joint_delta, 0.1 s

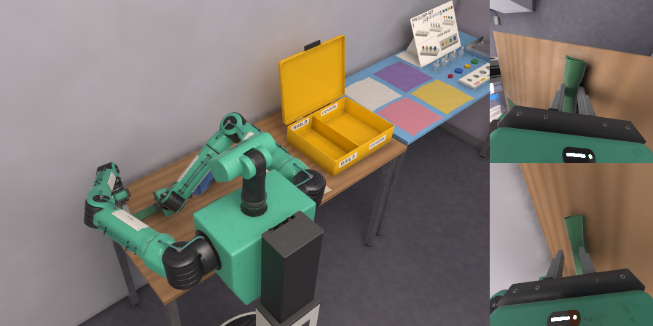R joints 95 1 -124 97 40 -69 29, 631 65 50, 73 1 -68, -68 1 -73, 30. L joints 85 16 -115 46 120 -98 -64, 661 197 26, -55 1 -83, 83 -1 -55, 25. Torso joints 616. Base. Camera -689 591 1519, 59 -44 -67, -61 -79 -1

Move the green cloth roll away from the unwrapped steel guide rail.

R514512520514554510469510 L521546504603467583546475 B500500500
